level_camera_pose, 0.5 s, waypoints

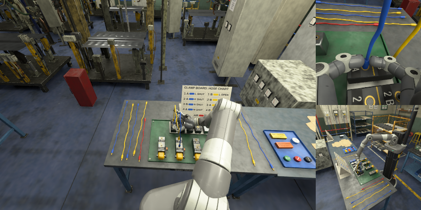R 127 905 686, -88 41 23, 22 -8 97, 8, tips 0 -20 157, 30 114 165, 0 12 158, -30 114 166. Base. Head -13 45. Camera 993, 0 71 70, 100 0 0
R532726421412541523522492597008t500500500i500500500m500500500r500500500 B500500500 E500500

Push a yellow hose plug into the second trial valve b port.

R547710416415548524522491597028t500493502i500512490m500513502r500511491
